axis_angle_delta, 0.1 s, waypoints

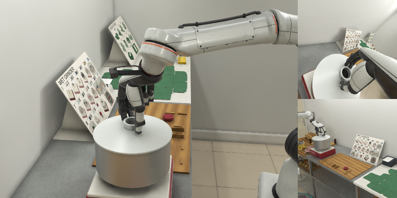R 576 136 1062, 0 -1 -100, 65 -76 0, 63, tips 21 24 176, 33 108 178, 9 109 178, -14 58 90, -30 55 83. Base. Camera 264 991 1541, 27 -87 -41, -95 -30 1

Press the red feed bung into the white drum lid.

position: 0.0 0.0 1.3; gripper: 6.3; thumb: -0.1 0.0 0.0; index: 0.0 0.1 0.0; middle: 0.0 0.0 0.0; ring: 0.0 0.0 0.3; little: 0.1 0.0 0.1
base: 0.0 0.0 0.0
